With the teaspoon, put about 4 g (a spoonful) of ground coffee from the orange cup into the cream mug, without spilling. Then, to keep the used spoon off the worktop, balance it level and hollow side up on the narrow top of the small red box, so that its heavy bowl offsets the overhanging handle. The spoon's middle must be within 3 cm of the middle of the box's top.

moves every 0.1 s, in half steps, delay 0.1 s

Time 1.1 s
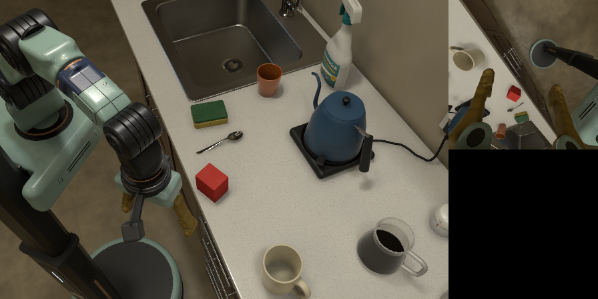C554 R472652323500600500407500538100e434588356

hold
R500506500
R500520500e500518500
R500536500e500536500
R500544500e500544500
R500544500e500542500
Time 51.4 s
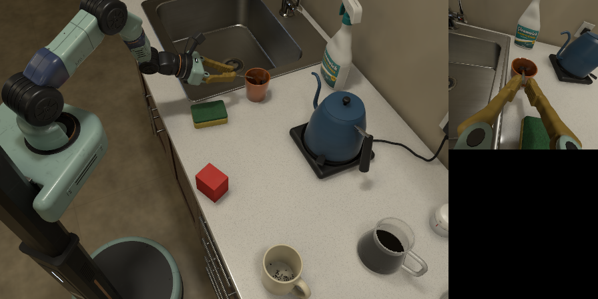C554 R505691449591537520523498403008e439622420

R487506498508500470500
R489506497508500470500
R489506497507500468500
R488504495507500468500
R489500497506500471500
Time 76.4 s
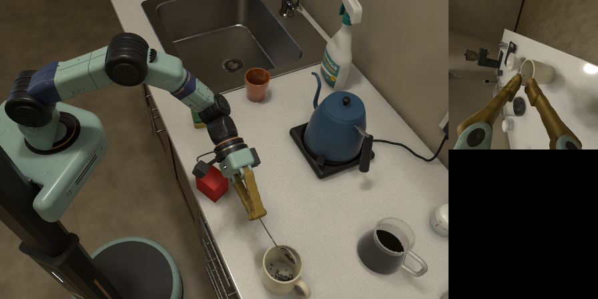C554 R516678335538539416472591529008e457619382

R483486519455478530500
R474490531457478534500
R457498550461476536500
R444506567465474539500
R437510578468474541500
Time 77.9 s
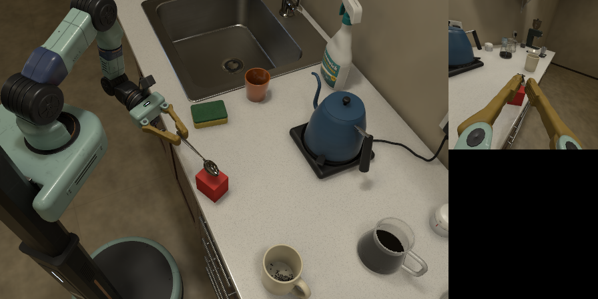C554 R474681387575510434434502425008e433624426

R494504506
hold
R500502500500500500500
hold
R501502497
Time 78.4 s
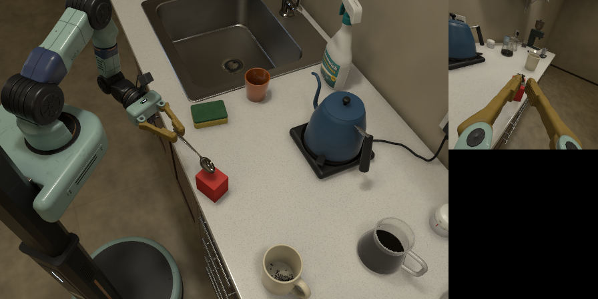C554 R473682389575510435435498424008e429625428

R514512488497500495500
R526524478492500491500
R532530475490500490500
R530530476491500492500
R521526484494500494500
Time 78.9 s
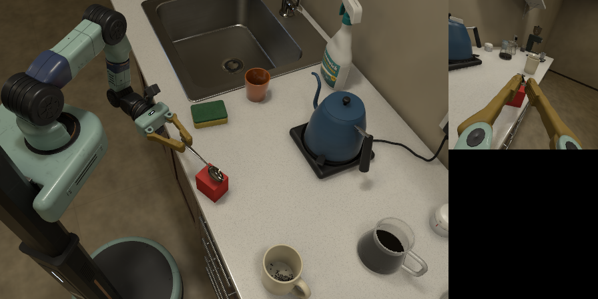C554 R478687384575501434434498425008e435634427

R510524490498498497500
R504520495499498498500
R502514499
R502512499
R502514499
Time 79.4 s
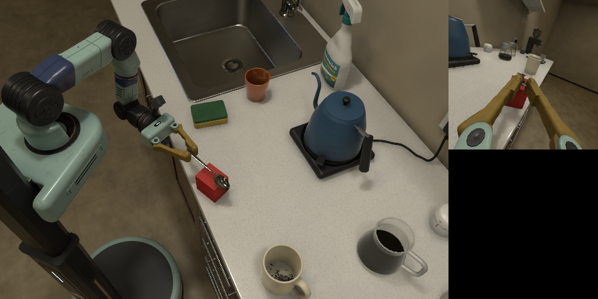C554 R481692382575498434434498425008e439643425

R500514500
R500514500
R500514500501500502500
R502514499
R502514499
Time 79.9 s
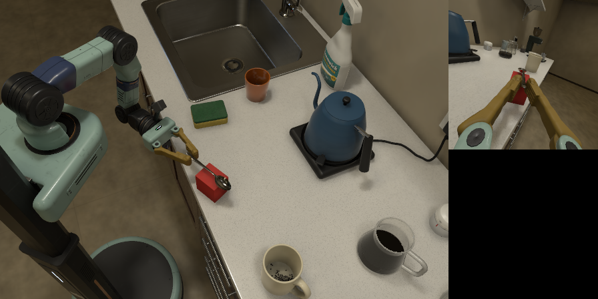C554 R481696382575498434434498425008e439646425

R500514500500500500500
R500514500
R500514500
R500514500
R502512499
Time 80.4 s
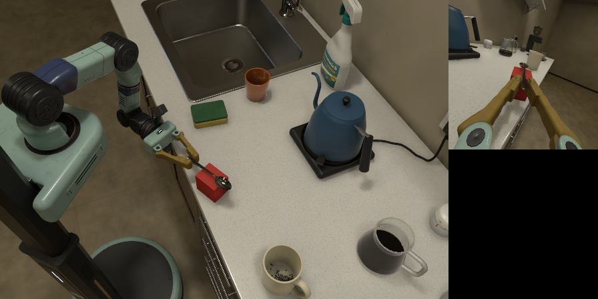C554 R481700382575498434434498425008e439650424

R502508499
hold
hold
hold
R500500500500500500518
hold
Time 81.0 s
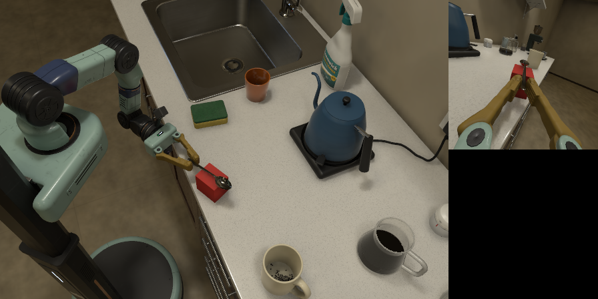C554 R481701382575498434434498425008e439651424

hold
hold
hold
hold
R492494509
R475486524
